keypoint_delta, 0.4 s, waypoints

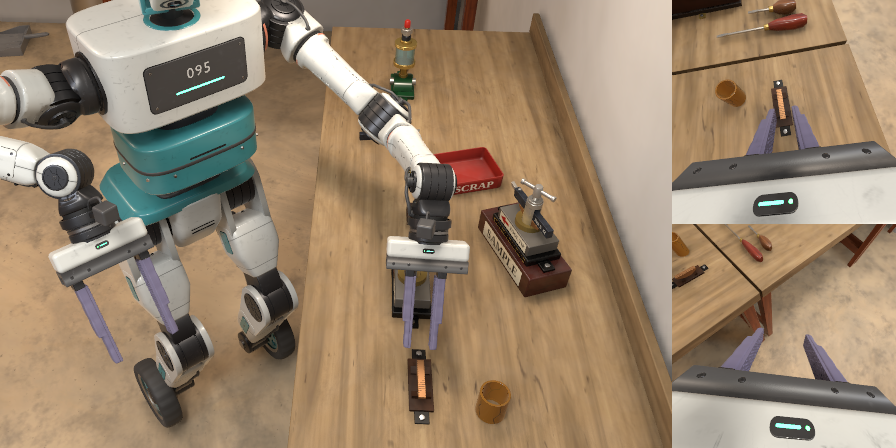R -273 805 607, 36 81 -47, -80 0 -61, 75. L 144 909 685, -6 80 -59, -100 -1 8, 30. Base. Camera 979, 1 69 73, 100 -1 0

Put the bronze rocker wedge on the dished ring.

R500500500500500500500500500 L501510492506502498506501501 B500500500
